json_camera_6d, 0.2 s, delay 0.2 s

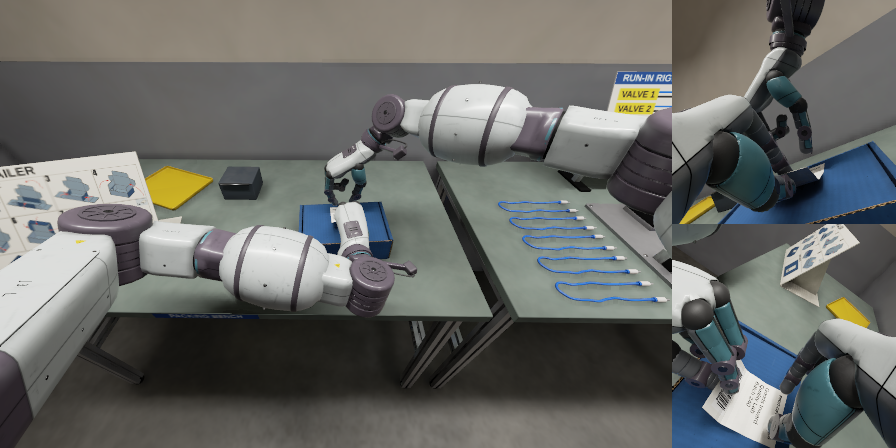R 22 -71 723, 0 72 69, -100 2 -2, 16, tips 21 33 153, 23 83 155, 9 55 93. L 31 -5 679, -9 0 100, 23 97 3, 0, tips 21 -49 153, 25 -65 155, 9 -56 79. Base. Camera 583, 0 -71 -70
{"right": {"position": [0.022, -0.071, 0.723], "rotation": [0.029, 0.693, -0.721, -1.000, 0.024, -0.018], "gripper": 0.016, "thumb": [0.021, 0.033, 0.153], "index": [0.023, 0.083, 0.155], "middle": [0.009, 0.055, 0.093]}, "left": {"position": [0.031, -0.005, 0.679], "rotation": [0.968, -0.235, 0.086, 0.234, 0.972, 0.026], "gripper": 0.000, "thumb": [0.021, -0.049, 0.153], "index": [0.025, -0.065, 0.155], "middle": [0.009, -0.056, 0.079]}, "base": [0.000, 0.000, 0.000]}

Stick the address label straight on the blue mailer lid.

{"right": {"position": [0.023, -0.061, 0.732], "rotation": [0.032, 0.696, -0.717, -0.999, 0.021, -0.025], "gripper": 0.016, "thumb": [0.021, 0.033, 0.153], "index": [0.022, 0.083, 0.155], "middle": [0.009, 0.055, 0.093]}, "left": {"position": [0.032, -0.005, 0.679], "rotation": [0.969, -0.234, 0.085, 0.233, 0.972, 0.024], "gripper": 0.000, "thumb": [0.022, -0.055, 0.151], "index": [0.026, -0.060, 0.153], "middle": [0.009, -0.056, 0.079]}, "base": [0.000, 0.000, 0.000]}
